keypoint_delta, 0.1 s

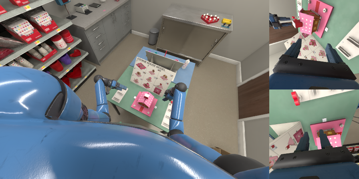R 277 753 332, -18 98 9, -47 0 -88, 36. L -108 720 411, 80 60 -3, -57 77 29, 80. Base. Camera 913, 0 87 49, 100 0 0

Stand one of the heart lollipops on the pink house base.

R542520501527504486527504486 B500500500
